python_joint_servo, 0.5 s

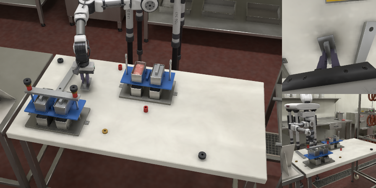R joints 73 92 -96 92 -88 84 9, 730 -251 839, 0 0 -100, 17 -99 0, 13. Torso joints 607. Base. Camera 2085 381 2140, -70 -17 -69, -22 98 -1
arm.servo_j([1.268, 1.613, -1.673, 1.605, -1.535, 1.471, 0.165])
arm.gripper.move(0.013)
torso.move(0.607)
base.move(0.000, 0.000, 0.000)

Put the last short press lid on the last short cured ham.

arm.servo_j([1.252, 1.761, -1.528, 1.696, -1.382, 1.591, 0.316])
arm.gripper.move(0.000)
